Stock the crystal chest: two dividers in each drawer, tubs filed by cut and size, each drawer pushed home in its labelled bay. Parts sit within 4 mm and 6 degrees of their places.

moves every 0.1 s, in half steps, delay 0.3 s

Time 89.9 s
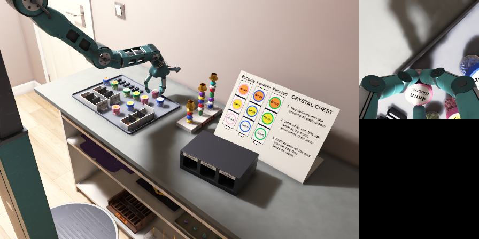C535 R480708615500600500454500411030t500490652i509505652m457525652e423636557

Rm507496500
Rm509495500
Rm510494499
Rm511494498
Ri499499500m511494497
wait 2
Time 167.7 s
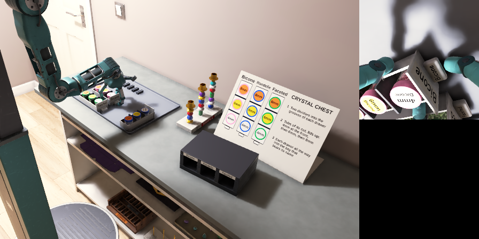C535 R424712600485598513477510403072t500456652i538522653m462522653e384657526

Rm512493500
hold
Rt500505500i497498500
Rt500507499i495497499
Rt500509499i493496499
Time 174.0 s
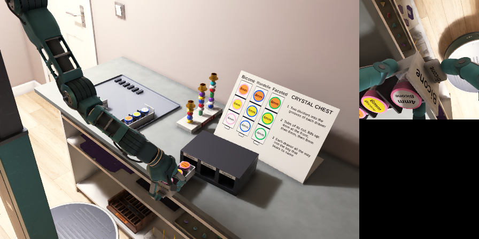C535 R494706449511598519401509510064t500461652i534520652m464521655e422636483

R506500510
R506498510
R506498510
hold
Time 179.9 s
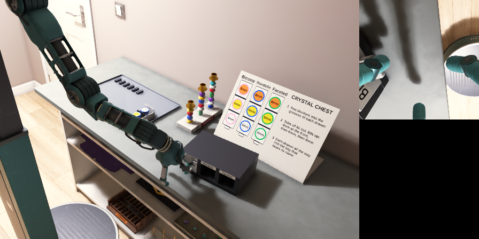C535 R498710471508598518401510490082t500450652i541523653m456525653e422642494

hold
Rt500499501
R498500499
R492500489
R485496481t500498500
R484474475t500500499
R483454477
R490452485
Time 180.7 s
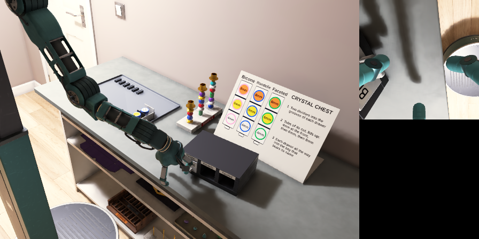C535 R498710470508598518401510490083t500449653i541523653m456525653e422642493

R495464497t500501500
R499480502
hold
hold
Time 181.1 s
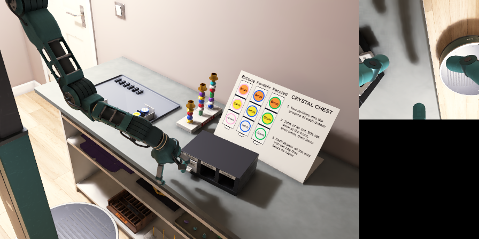C535 R495702465509598518401510490083t500449652i541523653m456525653e419643492

hold
Rt500505500i498499500
hold
hold
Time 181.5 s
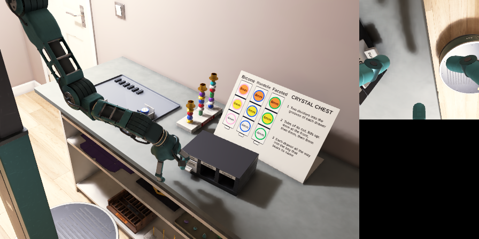C535 R495700466508598518401510490082t500450652i541523653m456525653e419643492

Rt500502500
hold
hold
hold
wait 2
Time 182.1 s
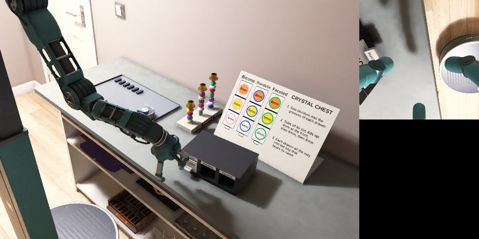C535 R495700466508598518401510490078t500455653i539522653m456525653e419643492

R493498508500498500500
R487498520500494500500
R475498539498488499500
R461498556498484499500
R446498575497478501500
R435496590499472502500
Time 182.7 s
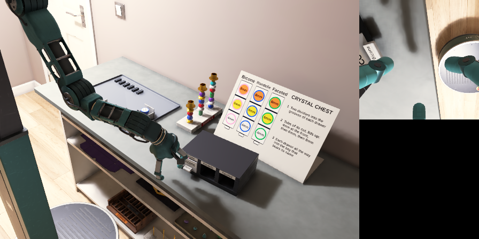C535 R493700468508598518401510487078t500455653i539522653m456525653e418644493

R433496598499470502500
R430496601499470502500
R430496601499470502500
R430496601499470502500
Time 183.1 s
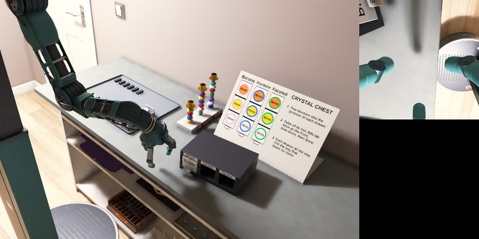C535 R480699487504598517406510468078t500455653i539522653m456525653e404653506

R430496601499470502500
R430496601502468501500
R430496601502468501500
R431496599501470503500
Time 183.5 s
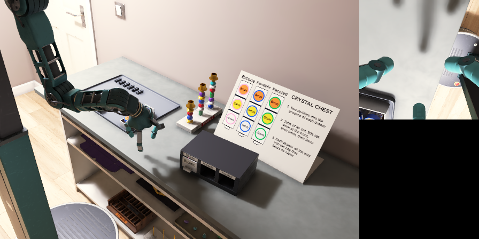C535 R465698508500599515415508448078t500455653i539522653m456525653e390657516

R430496601501470503500
R432496602504470502500
R430496601504470502500
R431496599504470502500
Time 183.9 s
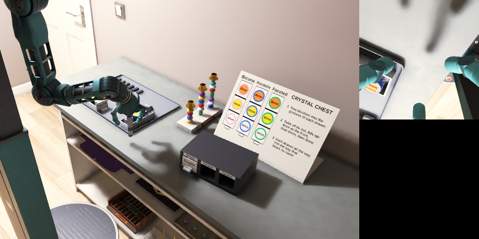C535 R452697526497599515427507433078t500455653i539522653m456525653e380658520

R430496601504470502500
R432496602504470502500
R432496602504470502500
R432496602504470502500
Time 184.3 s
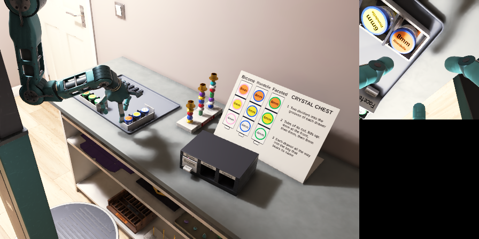C535 R435696550492599514445508417078t500455653i539522653m456525653e367657519

R433496600505472503500
R435498595505472503500
R446506580505476503500
R460514562504482502500
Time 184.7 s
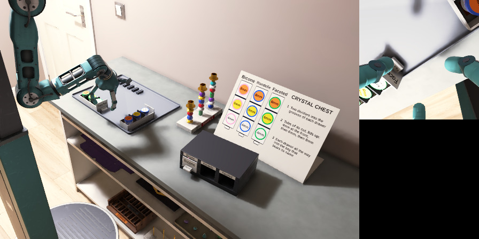C535 R422696568489599513462508408078t500455653i539522653m456525653e366656514

R478522536
R494524515
R501516503
R503506499503500499500
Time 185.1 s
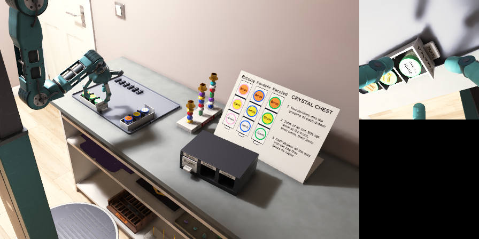C535 R412697583486598512477509403078t500455653i539522653m456525653e371657512

hold
R500500500
R500502500
R500514500
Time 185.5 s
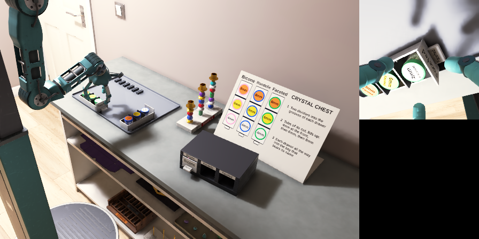C535 R412700584486598513477510403078t500455653i539522653m456525653e371657512

R500528500
R498542499501502503500
R498548499
R498542499
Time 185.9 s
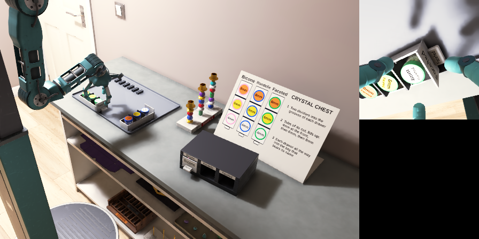C535 R412702584486598513477510403078t500455653i539522653m456525653e371657511

R500530500
R500516500
hold
hold
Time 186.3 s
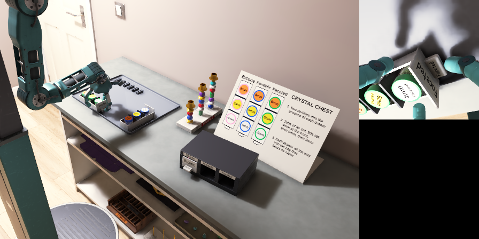C535 R411711584485598514476510403078t500455653i539522653m456525653e371657511

hold
Rt500506500i495497500m514492500
hold
hold
Rt500506500i496498500m507496499
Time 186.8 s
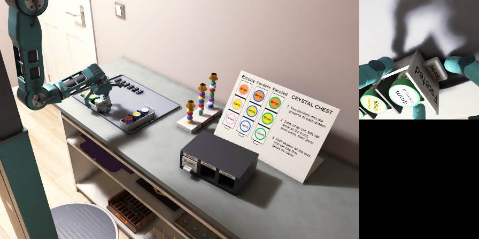C535 R411712584485598514476510403077t500455653i539522653m456525653e370657511

Rt500508499i494497499m510494498
Rt500511498i492495498
Rt500513497i490494498
Rt500514496i488493497
Rt500515495i487493496
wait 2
R498492499
